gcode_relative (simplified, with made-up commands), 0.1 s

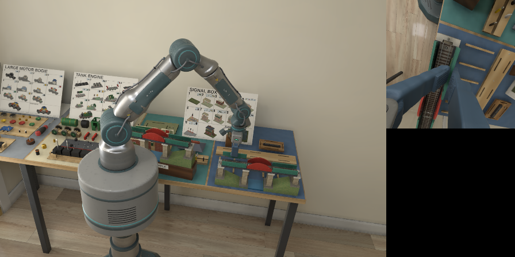R 55 -553 155, 1 0 -100, 93 -37 1, 3. Base. Camera -1202 -16 1102, 83 -21 -52, -22 -97 5

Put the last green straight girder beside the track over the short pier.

G91 G1 X0.6 Y0.3 Z-2.5 A0.0 B0.0 C0.0 S0.0
